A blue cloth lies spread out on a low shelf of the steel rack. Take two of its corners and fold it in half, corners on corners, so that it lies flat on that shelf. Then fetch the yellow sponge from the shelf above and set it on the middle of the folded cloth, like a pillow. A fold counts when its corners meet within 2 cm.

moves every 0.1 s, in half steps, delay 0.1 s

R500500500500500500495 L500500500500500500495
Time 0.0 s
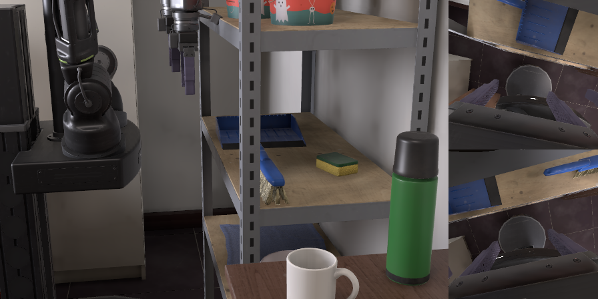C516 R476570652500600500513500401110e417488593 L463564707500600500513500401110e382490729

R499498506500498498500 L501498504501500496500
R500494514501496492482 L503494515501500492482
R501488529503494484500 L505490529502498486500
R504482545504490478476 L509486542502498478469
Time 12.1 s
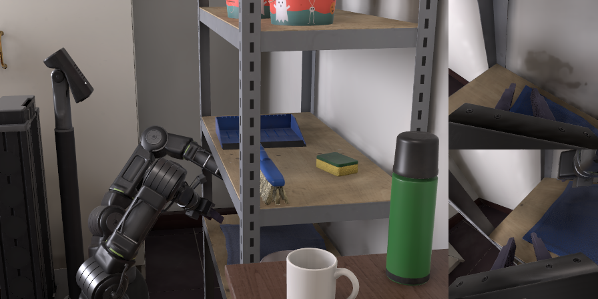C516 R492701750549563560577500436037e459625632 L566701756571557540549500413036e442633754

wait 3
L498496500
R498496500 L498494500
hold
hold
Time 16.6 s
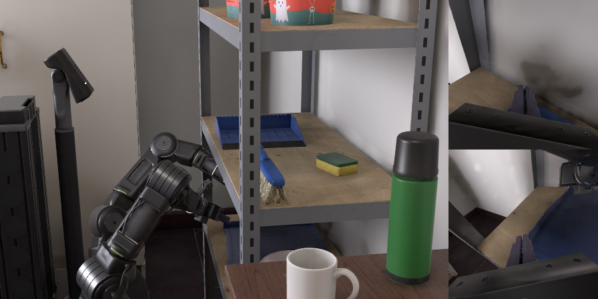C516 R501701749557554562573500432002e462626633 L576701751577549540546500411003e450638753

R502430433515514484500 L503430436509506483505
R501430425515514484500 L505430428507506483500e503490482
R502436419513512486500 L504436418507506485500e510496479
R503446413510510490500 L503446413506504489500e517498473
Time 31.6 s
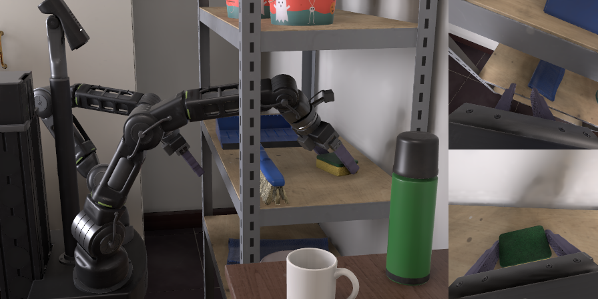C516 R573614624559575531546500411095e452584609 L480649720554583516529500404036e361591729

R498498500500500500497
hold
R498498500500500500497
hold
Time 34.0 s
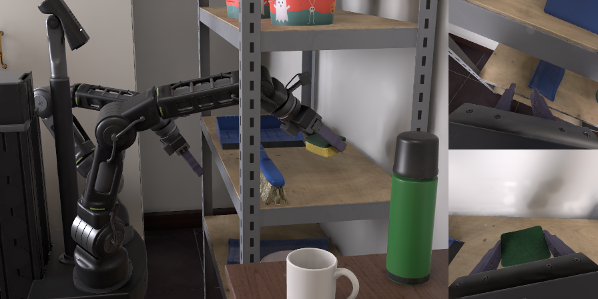C516 R564597619571560536546500411087e437580598 L480649720554583516529500404036e361591729

R418448469509500481500
R410456472506500489500
R405466483503500494500
R403474497
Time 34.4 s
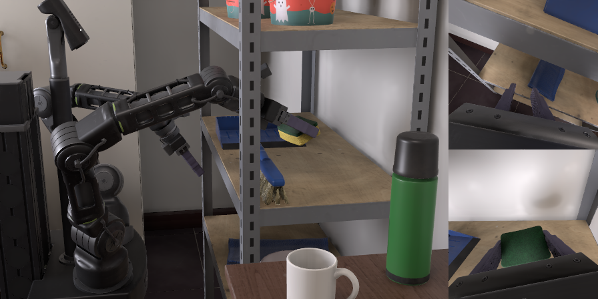C516 R545587613579547540546500411087e417587576 L480649720554583516529500404036e361591729

R403484517500502502500
R404494536500502502500
R404498548500502502500
R405500554500504502500
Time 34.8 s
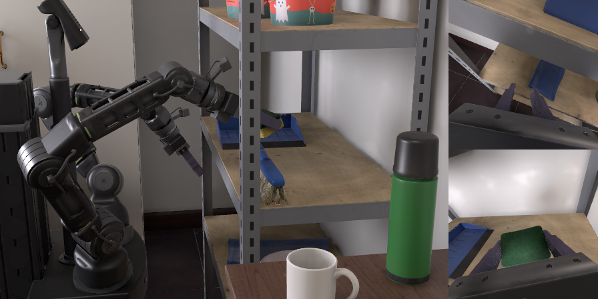C516 R521583619580546539544499410087e398595569 L480649720554583516529500404036e361591729

R405502556e450524497
R407504555499502504500e456524496
R412510551499502506500
R416524548499502508500
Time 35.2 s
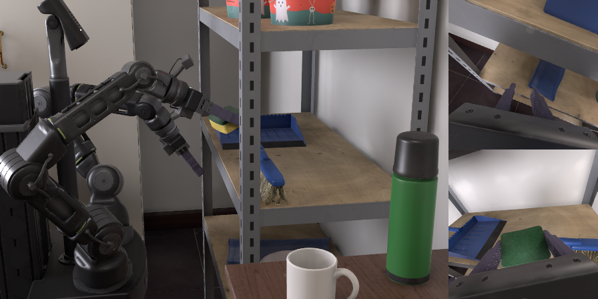C516 R503584629581547536541499409087e389599569 L479649720554583516529500404036e361591729

R426544540496502511500
R440558532493500515500
R460554521495498515500
R476538512496498511500
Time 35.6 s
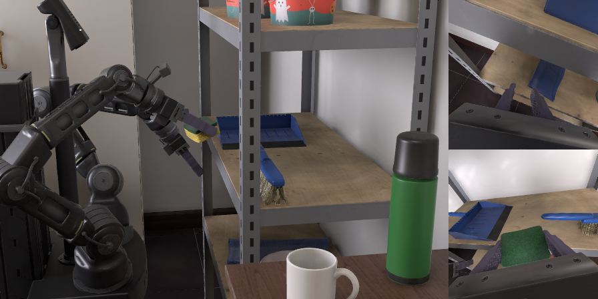C516 R487594637577554533540499408087e381603569 L479649720554583516529500404036e361591729

R489520506
hold
R500500500500500502500
hold
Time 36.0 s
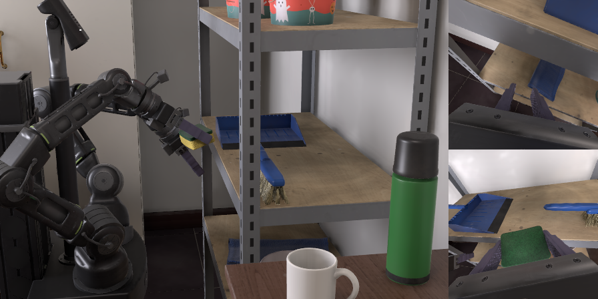C516 R485598638575557533541500409087e380604569 L479649720554583516529500404036e361591729

hold
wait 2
R502500502
R504500503
hold
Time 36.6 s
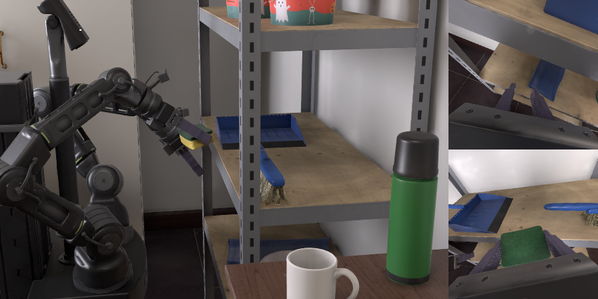C516 R485598638575558533541500409087e380604569 L479649720554583516529500404036e361591729

hold
hold
R500504500 L500502500
R500512500e503514496 L500512500e500512500
R500526500e505528497 L500526500e500528500
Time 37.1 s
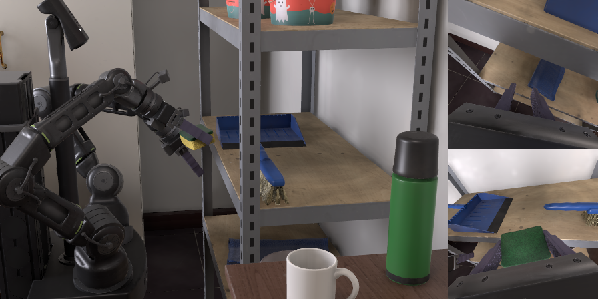C516 R485598638575558533540500409087e380604569 L479649720554582516529500404036e361591729

R502538500e502538498 L500538500e500538500
R502546500e498544500 L502548500e500540498
R500550500e496546499 L502550500e500540498
R500544500e498542500 L500544500e500540500
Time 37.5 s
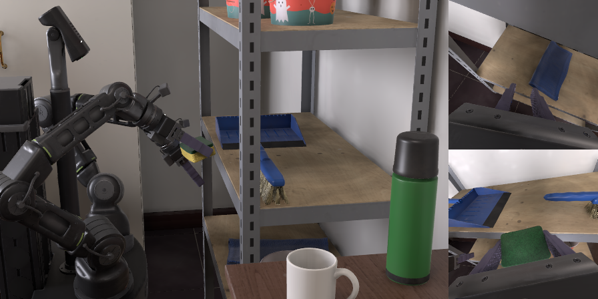C516 R485608638575558533541500409087e381612569 L479659720554583516529500404036e361599728

R502540500e500540500 L500538500e500540502
R502538500e500540500 L500538500e500540500
R500538500e500540500 L500540500e500540500
R500538500e500540500 L500538502e500540500
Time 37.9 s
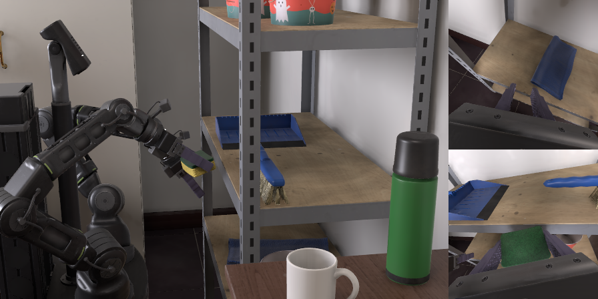C516 R485617638575558533541500409087e380621569 L479668720554583516529500404036e361608728

R500540500e500540500 L502540502e500540500
R500540500e500540500 L502540500e502540500
R502540502e500540500 L500540500e502540500
R502540502e500540500 L500538500e500540500
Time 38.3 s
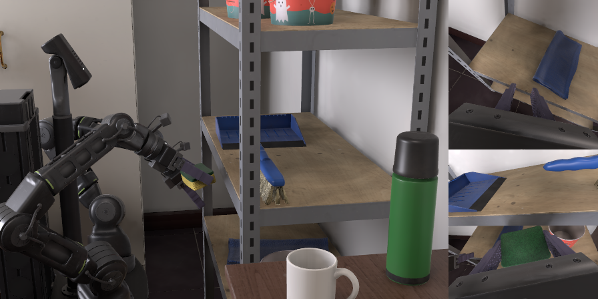C516 R485626638575558533541500409087e380630569 L479677720554583516529500404036e361617728

R500534500e502538500 L500534500e500540500
R500524500e506534501 L500524500e500538500
Re504518503 L500512500e500522500
R500502500
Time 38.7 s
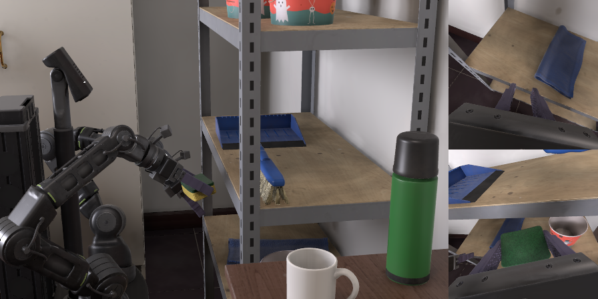C516 R485633638575558533541500409087e381638569 L479684720554583516529500404036e361626729

hold
hold
hold
R500514510500502502500
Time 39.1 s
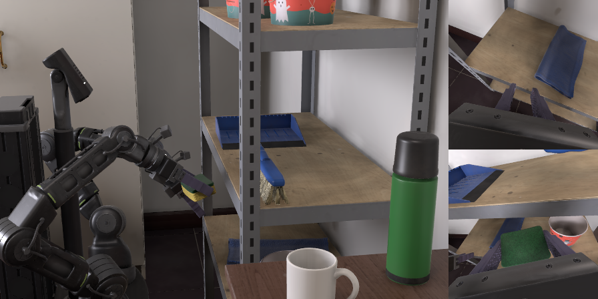C516 R485632638575558533541500409087e381639569 L479684720554582516529500404036e361626729

R500530524499506504500
R497552540499510504500
R495570554499514506500
R495580564499516508500
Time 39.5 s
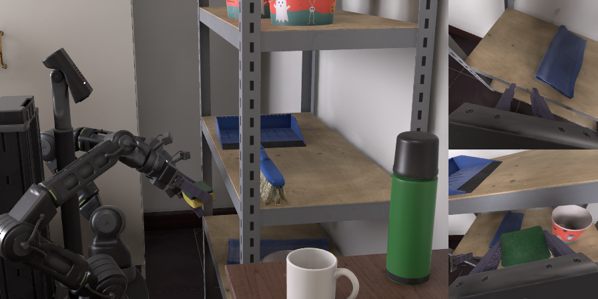C516 R485643646575560527533500406087e379636574 L479684720554583516529500404036e361626728

R494586568499516508500
R494588566499516508500
R494586566498516510500
R503584562498512510500
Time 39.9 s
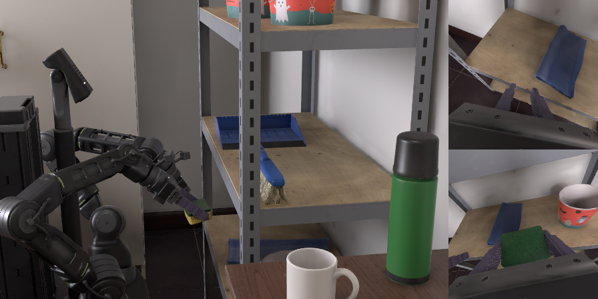C516 R483662661574565516520500402087e381627585 L479684720554583516529500404036e361626728

R519582556499508508500e552452548
R543576544499500506500e566456540
R565570534499492504500e575460536
R576568528501488504500
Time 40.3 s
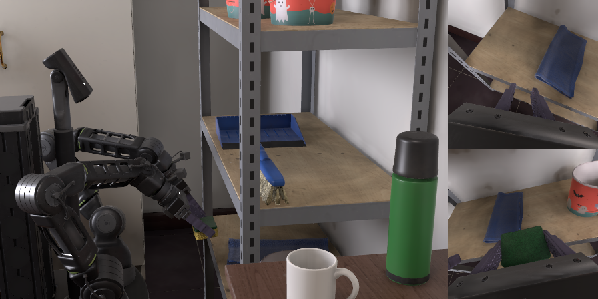C516 R492680671571569513519499402087e396617595 L479684720554582516529500404036e361627728

R583566527501486504500
R586560529500486502500
R585550533500488500500
R584534541502492498500
